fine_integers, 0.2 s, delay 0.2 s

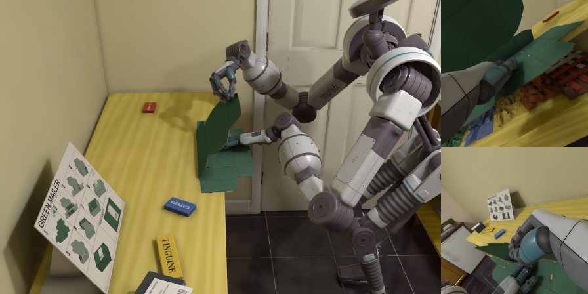R 657 -115 1017, -27 82 -50, 95 32 0, 0, tips 21 51 152, 30 65 155, 6 64 154. L 603 -37 753, 29 -1 -96, -96 3 -29, 35, tips 73 -128 92, 38 -176 120, 6 -190 126. Base. Camera 700 1724 1902, 0 -85 -52, -100 1 -1
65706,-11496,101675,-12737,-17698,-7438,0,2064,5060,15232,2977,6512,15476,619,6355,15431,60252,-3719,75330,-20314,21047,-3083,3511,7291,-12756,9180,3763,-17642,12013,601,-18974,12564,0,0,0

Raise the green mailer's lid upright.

61728,-11629,98204,-12195,-17943,-7104,0,2162,5352,15147,3037,6270,15395,620,6155,15380,60062,-3713,74574,-20548,21363,-2589,2015,7280,-12780,9185,3763,-17593,12111,614,-17844,13680,-4,-3,0
